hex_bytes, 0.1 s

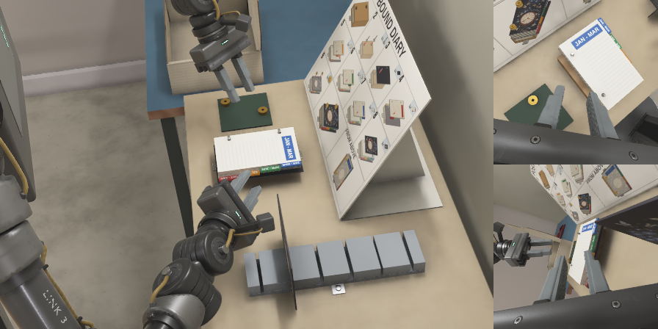R -85 988 983, 33 20 92, 47 81 -34, 25. L -100 973 1232, 34 88 -32, -69 0 -73, 32. Base. Camera 1100, -6 69 72, 100 9 0

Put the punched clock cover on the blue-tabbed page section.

84480079781477B740C66800800800800800800B54800800800
